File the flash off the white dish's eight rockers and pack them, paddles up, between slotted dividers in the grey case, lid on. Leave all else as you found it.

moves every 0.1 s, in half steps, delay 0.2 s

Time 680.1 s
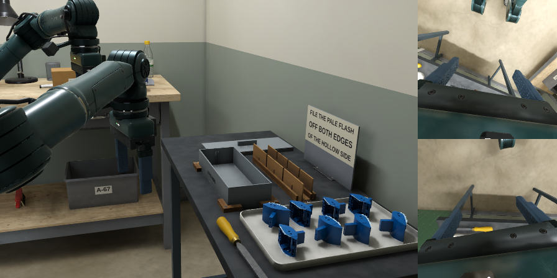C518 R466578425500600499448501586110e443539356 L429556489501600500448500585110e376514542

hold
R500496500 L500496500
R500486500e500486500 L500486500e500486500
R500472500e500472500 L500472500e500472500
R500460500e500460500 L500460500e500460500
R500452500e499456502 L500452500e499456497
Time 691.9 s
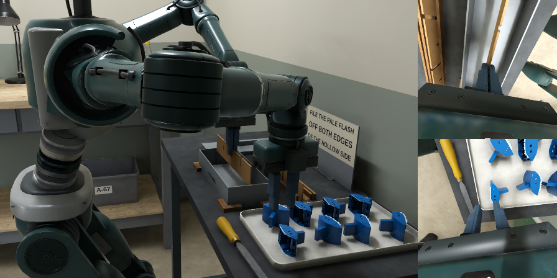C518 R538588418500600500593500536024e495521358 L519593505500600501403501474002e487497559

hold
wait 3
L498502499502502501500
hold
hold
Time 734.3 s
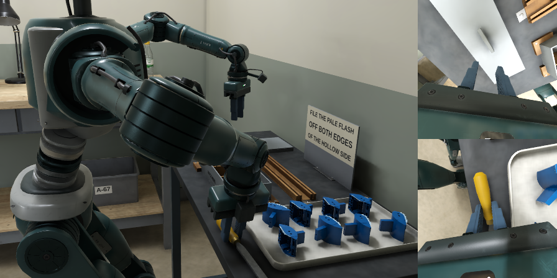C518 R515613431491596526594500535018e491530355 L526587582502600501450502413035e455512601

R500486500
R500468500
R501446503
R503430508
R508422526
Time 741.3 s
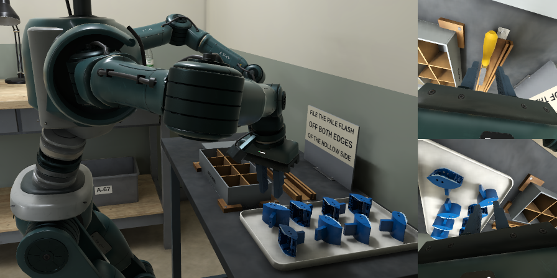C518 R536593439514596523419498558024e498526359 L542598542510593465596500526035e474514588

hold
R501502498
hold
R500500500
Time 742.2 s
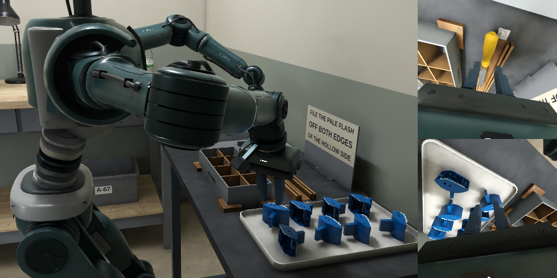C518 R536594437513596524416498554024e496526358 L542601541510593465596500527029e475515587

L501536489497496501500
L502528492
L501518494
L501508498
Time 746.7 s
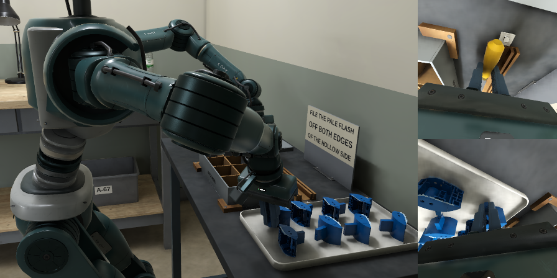C518 R538609440518595526416501554007e501529362 L542609539516593466597493525018e476518587

R501444503499504502500
R503438512499514502500
R504440526499526502500
R504458544499544502500
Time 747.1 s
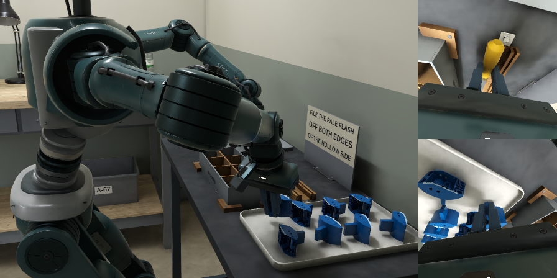C518 R538599440518595525417501556007e499526361 L542609539516593466597493525018e477518587

R505474560498560504500
R509492572498572508500e584480585
R511500578498580514500e587482606
R511504578499580526500e576490608
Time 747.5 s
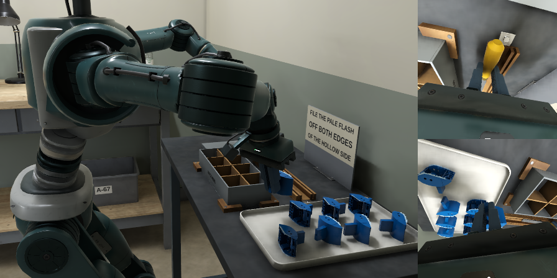C518 R539591450524596517441501581007e511523372 L542609539516593466597493525018e477518587

R508502574501574536500
R509500570508570545500 L499508502
R510498569513566552500
R512496565521564554500 L499510502
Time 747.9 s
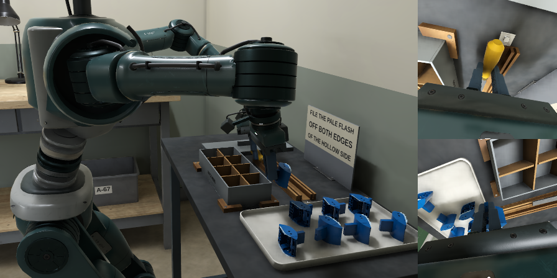C518 R540591466511599506493495600007e524522392 L542609539516593466597493525018e477518587

R514494566529562553500
R515496564535562549500 L499508502
R517496563541562545500
R520494562545560541500
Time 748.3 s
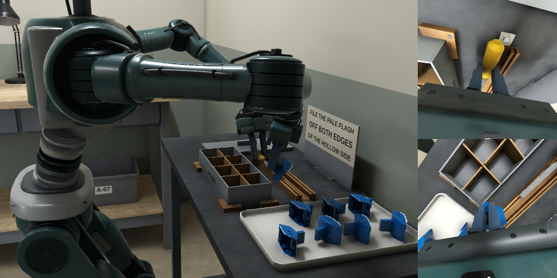C518 R542591480479595525543486589007e527530397 L542609539516593466597493525018e477518587

R520494562549558536500
R521496565557554533500e479562473
R521496565561546530500
R521504556559536525500
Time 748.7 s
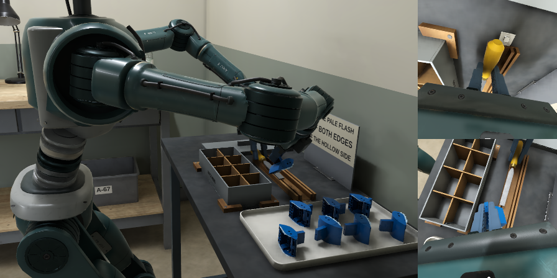C518 R546590494473572564580479557007e524541393 L542609539516593466597493525018e477518587

R519514549555524519500
R515524535542514513500
R509528524530506507500
R505526513516502503500
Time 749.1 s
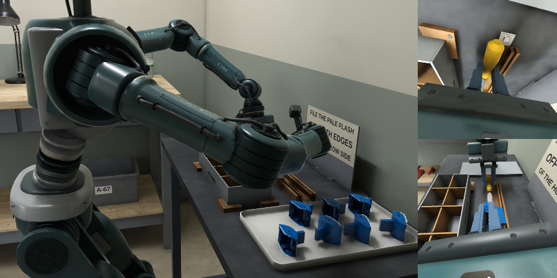C518 R550591505481535592593478528007e518560394 L542609539516593466597493525018e476518587

R502522505
R499512502
hold
L499510502
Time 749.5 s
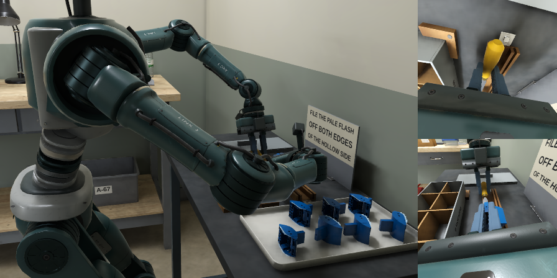C518 R550596508482525595594478524007e516566397 L542609539516593466597493525018e476518587

hold
hold
R498504504
R496508505497498501500
R496512505
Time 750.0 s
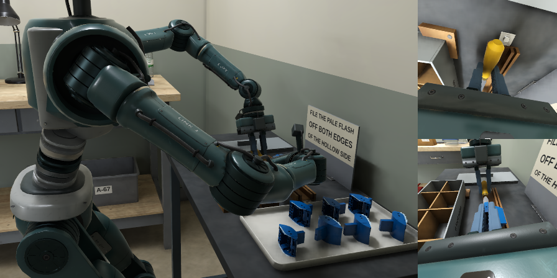C518 R550596508482525595594477524007e516566397 L542609539516593466597493525018e476518587

R498512504
R499512502
R500512500
R500514500
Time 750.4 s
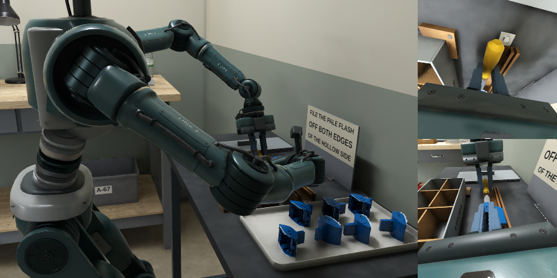C518 R549598508481526595594478525007e516567398 L542609539516593466597493525018e476518587

R502500501
hold
hold
hold
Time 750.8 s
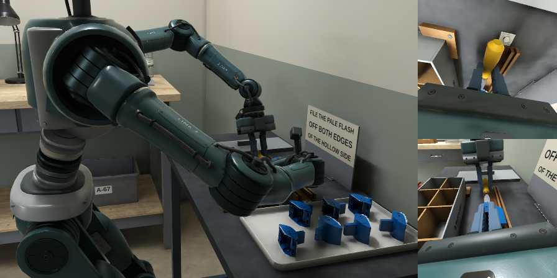C518 R549599508481526595594478525007e516567398 L542609539516593466597493525018e477518586

hold
hold
R500502500500500500514
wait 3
R500500500496500500500
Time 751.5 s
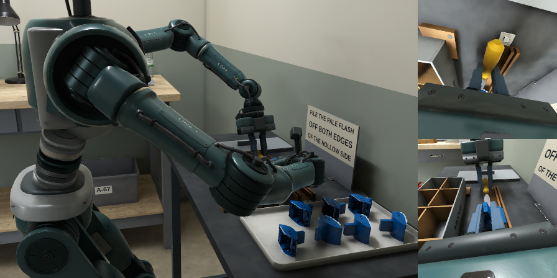C518 R549599508481526595594478525021e516567398 L542609539516593466597493525018e476518587

R500500500486502498500
R499502502472506494500
R499504502455510488500
R497506501443512485500
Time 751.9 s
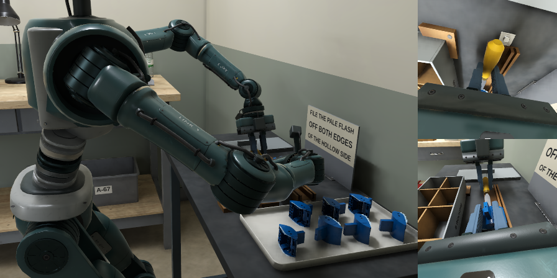C518 R549599508482533593594479526021e518562397 L542609539516593466597493525018e476518587

R498506499439512485500
R499508497434514485500
R500510496428514484500
R503512495424516483500
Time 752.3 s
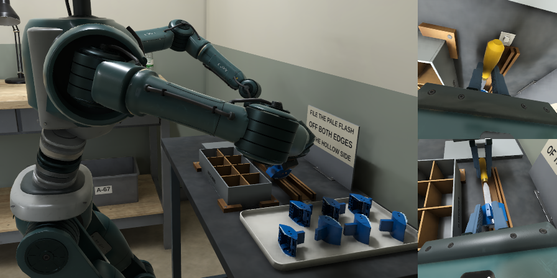C518 R549600508495568573594478526021e528534404 L542609539516593466597493525018e476518587

R505512494427518482500
R505510494433516482500
R504506495451512486500
R501504498468508492500
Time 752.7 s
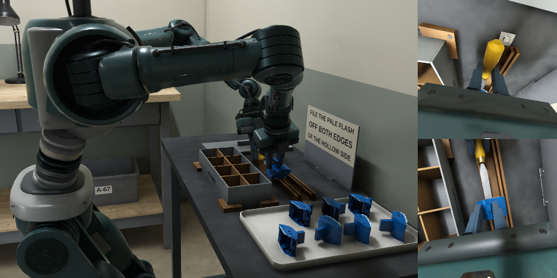C518 R550601507514595530594478526021e529513429 L542609539516593466597493525018e477518587

R501502498484504497500
hold
hold
hold
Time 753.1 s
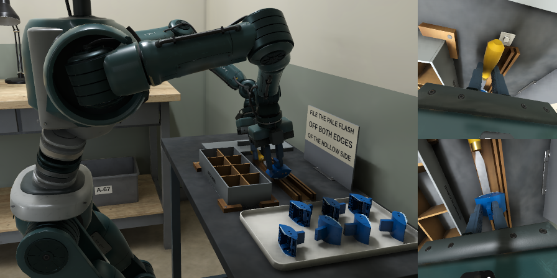C518 R550601506520598509594478525021e528511438 L542609539516593466597493525018e476518587

hold
R500502500
R500504500
hold
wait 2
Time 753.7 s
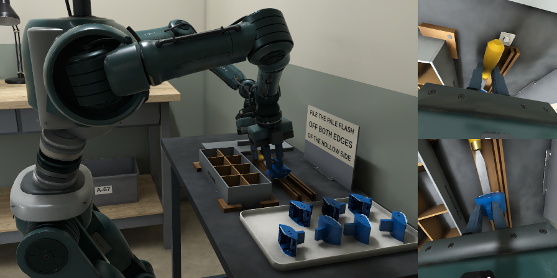C518 R550602506520598509594478525021e528511437 L542609539516593466597493525018e477518586

R509496500500502500500
R514490498500504500479
hold
R504498500
hold
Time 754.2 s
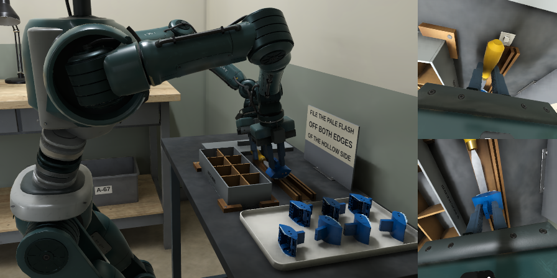C518 R552600506520598509595478524010e528511437 L542609539516593466597493525018e476518587

hold
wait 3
R500502515501500498500
R499504539503498497500
R498506561503496497500
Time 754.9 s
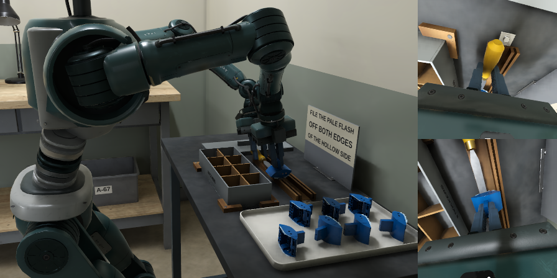C518 R552600507521597509595478524007e528511438 L542609539516593466597493525018e477518587

R498506567503496497500
R502506543502498496500
R511506494502500496500
R519508454502502496500
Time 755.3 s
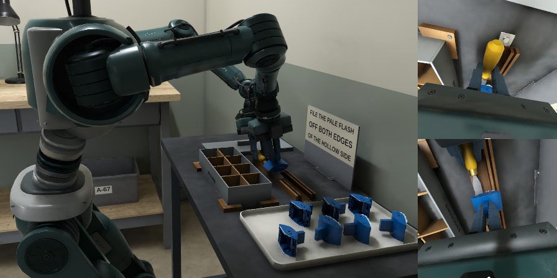C518 R551600518523597511593475525007e526514446 L542609539516593466597493525018e477518586

R524508434502502496500
R515508458
R500506509497500501500
R486504549498500504500
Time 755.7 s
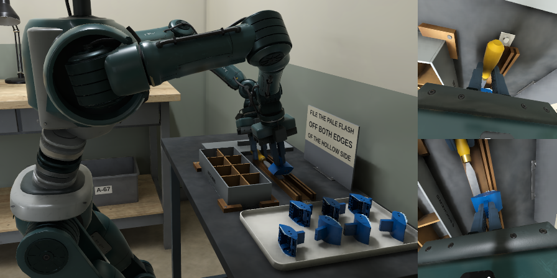C518 R555600509525596513593472524007e528512438 L542609539516593466597493525018e476518587

R481504566500500504500
R487504538
R496506489499498502500
R504508449499498502500
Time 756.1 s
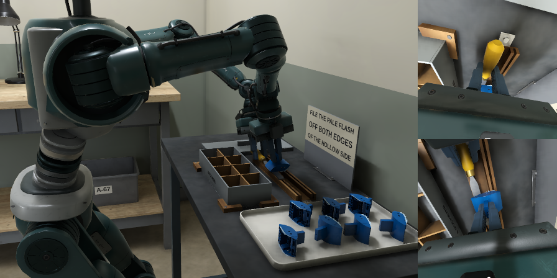C518 R552600518523597511594475524007e526514446 L542609539516593466597493525018e476518587

R508510431498500504500
R501508454
R487506505498500504500 L500510500
R475506544
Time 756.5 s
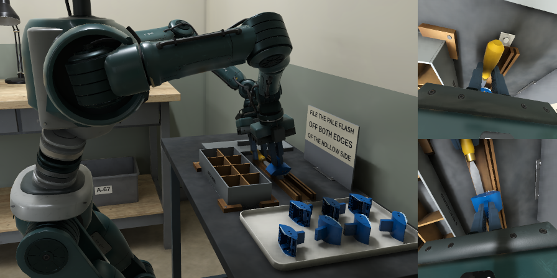C518 R552601508522597512594476525007e528513437 L542609539516593466597492525018e476518587

R469504563
R479504536499500506500
R496506489499500513500
R511506452496498518500
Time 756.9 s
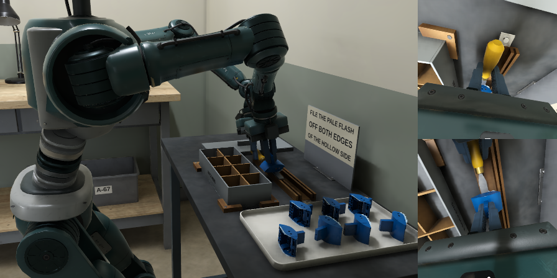C518 R548600517520597510594478525007e527514445 L542609539516593466597493525018e477518586

R518508433493500519500
R514508460494500523500
R501506507490500531500
R489506548488498536500
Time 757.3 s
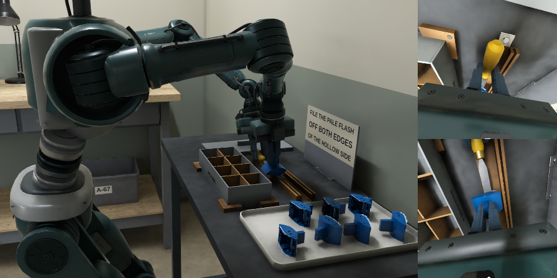C518 R550600508507599508596492526007e529517437 L542609539516593466597493525018e477518587

R482506567491498538500
R489508543493498534500
R500512496495498526500
R509514456496498522500
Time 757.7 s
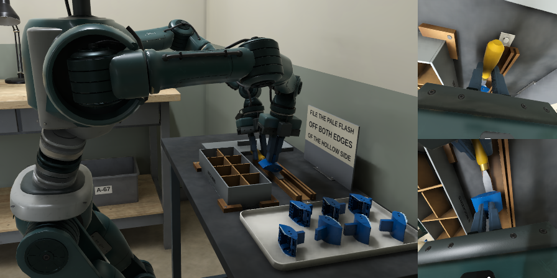C518 R548599516482598500595518526007e526527451 L542609539516593466597493525018e477518586

R515514434493498521500
R511512457492500516500
R499508506495500511500
R490508546497498507500
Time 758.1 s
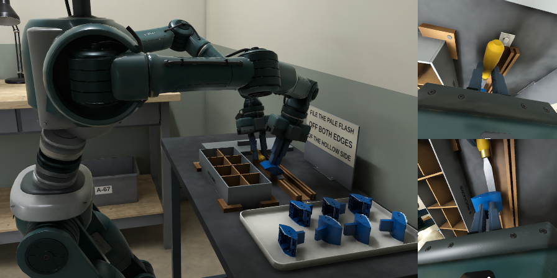C518 R549600508468595497591532526007e526530449 L542609539516593466597493525018e477518586

R482508567499498506500
R487508542
R500508496502500496500
R514508456503502493500
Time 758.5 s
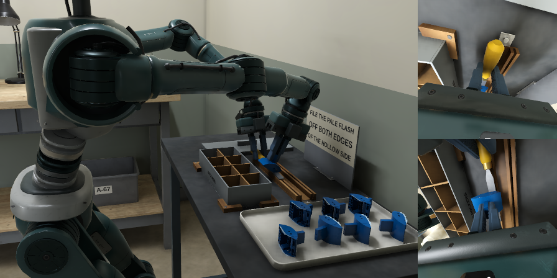C518 R547599516464593495589536526007e520535463 L542609539516593466597493525018e477518586

R519508434502502492500
R516508446
R508506473501500498500
hold
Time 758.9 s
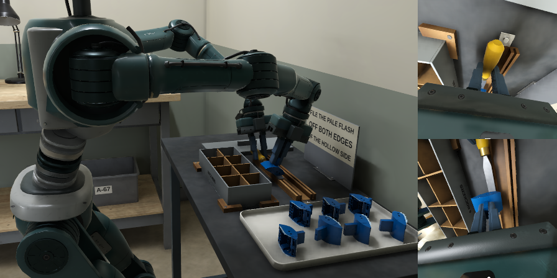C518 R550600506468595497591532526007e527530448 L542609539516593466597493525018e477518586

hold
R501492498500498500500
R500480496499494497500
R496466489502484492500
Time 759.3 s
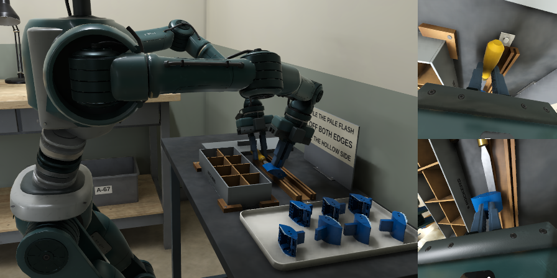C518 R550600505468595497591531527007e527530447 L542609539516593466597493525018e477518586

R490460482505470489500 L500508500
R483462470509452486500
R477468463510438483500 L500510500
R473480454514428480500
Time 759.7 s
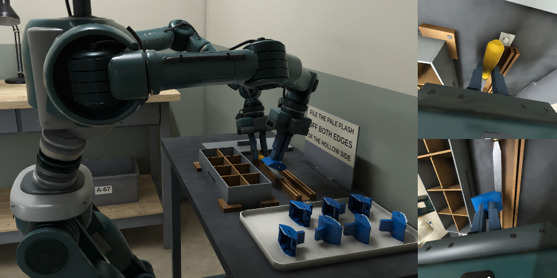C518 R548592502477597494585524546007e529522439 L542609539516593466597493525018e477518586

R472492452515422481500
R470498451519420482500
R471500453522420486500e495486414
R471500453525418489500e491494405
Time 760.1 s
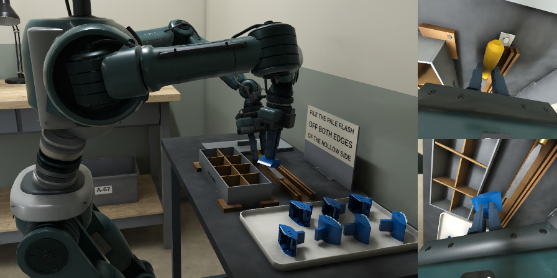C518 R542590492494600496550506586007e530516423 L542609539516593466597493525018e477518586

R471502453525422494500e487508408
R475500460522432495500e485514418
R480502467519442498500e484514433
R487502476513458500500
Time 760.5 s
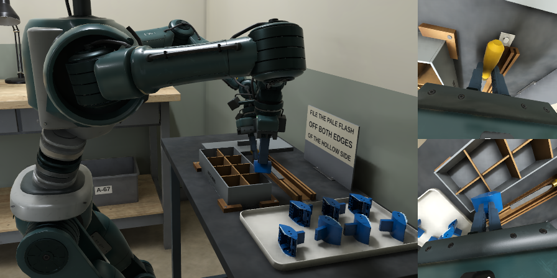C518 R536590482498599512497488599007e528516404 L542609539516593466597493525018e477518586

R491502485509474500500
R496502494504486500500
hold
hold
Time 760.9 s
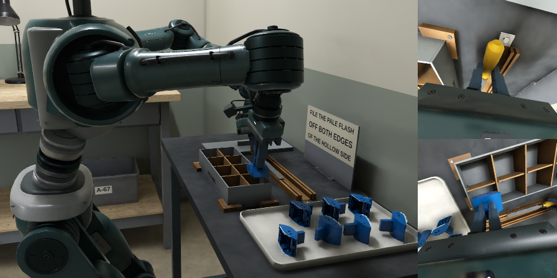C518 R534590479495598518475481595007e526518397 L542609539516593466597493525018e477518586

hold
R500506500
R497514501
R496528500502502501500
R496540500
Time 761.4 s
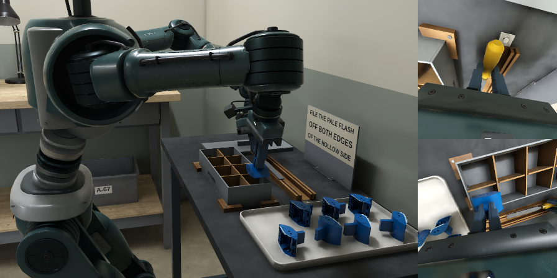C518 R534591478495598518475481595007e526519397 L542609539516593466597493525018e477518586

R496552500 L500508500
R500554500
R500548500
R500538500
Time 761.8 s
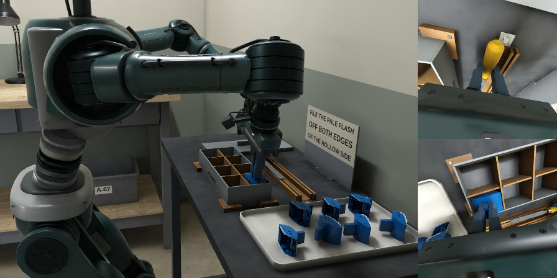C518 R533600479494598519475481595007e527524398 L542609539516593466597493525018e477518586

R500524500
R502516501
R502506501
L500510500
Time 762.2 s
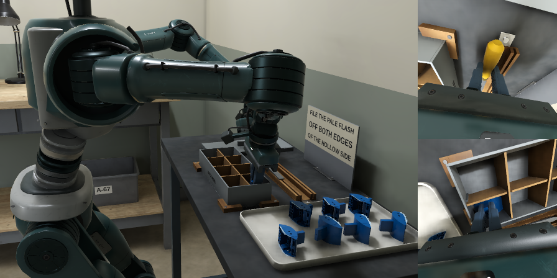C518 R533606478495598519475481595007e527527399 L542609539516593466597493525018e477518586

hold
hold
R500502500500500500510
R500502500500500500506
hold
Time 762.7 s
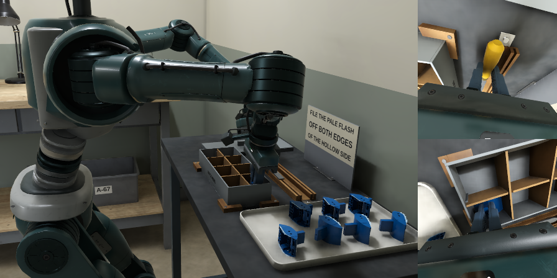C518 R533607478495598519475481595009e527527399 L542609539516593466597493525018e477518586

L500508500
R503496499
R503486499
R503472497
R504458495500504500500
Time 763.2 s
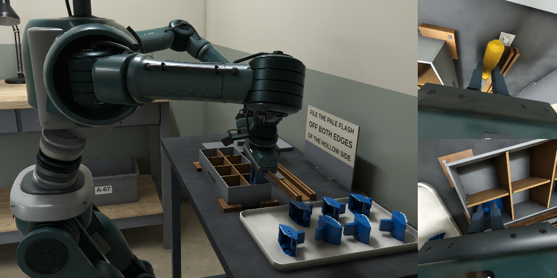C518 R533606478495598519475481595013e527526398 L542609539516593466597493525018e477518586

R507452490498514499500e492468483
R512450488499526497500e490466482
R518460484497544497500e491468487 L500510500
R524478482495560496500e493478490
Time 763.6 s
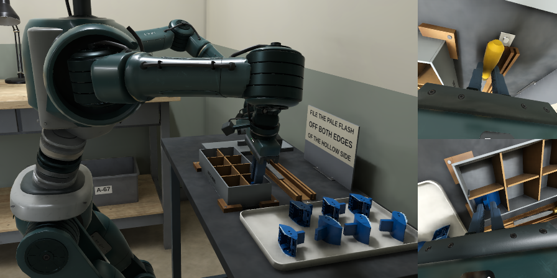C518 R534597477497598519482481596013e525521395 L542609539516593466597493525018e477518586

R528492478492574494500
R531502477492580494500
R533504476489584495500
R533506476489586495500
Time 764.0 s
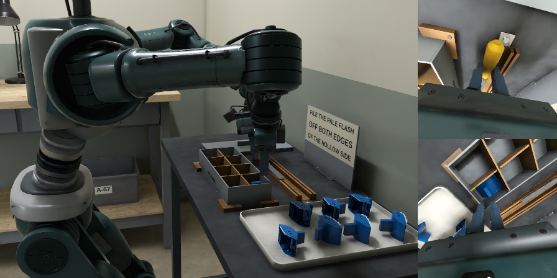C518 R539593473509599514525484596013e524517394 L542609539516593466597493525018e477518586

R533506476488588497511e509490528
R531508475489586499500e509492528
R533506476489586499500 L500508500
R531506475488586501500
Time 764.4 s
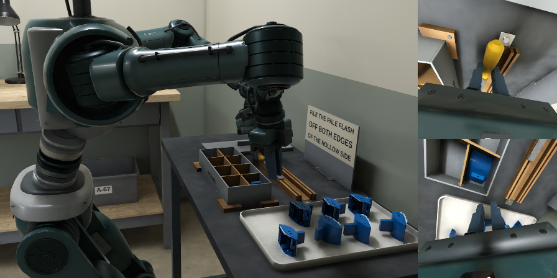C518 R545594468517599498576488564023e526516399 L542609539516593466597493525018e477518586

R533506476488586503500 L500510500
R531506477489586506500
R533506476490586507500 L500508500
R533506476492586507500e506508520
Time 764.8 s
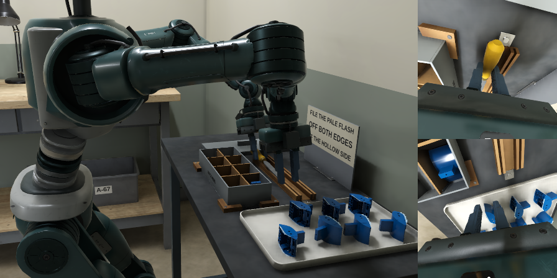C518 R552595462510598482599492509024e528517405 L542609539516593466597493525018e477518586

R531506475492584507500
R531506477494582508500
R527510479496572509500
R524510482497562507500
